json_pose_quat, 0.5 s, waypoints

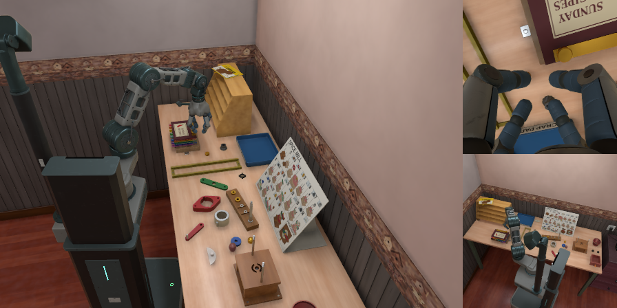R 511 -319 142, 0 0 -100, 65 -76 0, 40, tips 0 -29 158, 30 0 157, 0 29 158, -29 0 157. Base. Camera -1056 -432 1184, 79 -2 -61, -2 -100 1
{"arm": {"position": [0.511, -0.319, 0.142], "rotation": [0.002, 0.938, 0.348, -0.001], "gripper": 0.040, "thumb": [0.000, -0.029, 0.158], "index": [0.030, 0.000, 0.157], "middle": [0.000, 0.029, 0.158], "ring": [-0.029, 0.000, 0.157]}, "base": [0.000, 0.000, 0.000]}

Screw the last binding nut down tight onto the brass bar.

{"arm": {"position": [0.492, -0.336, 0.106], "rotation": [0.004, 0.801, 0.599, -0.002], "index": [0.029, 0.000, 0.157]}}
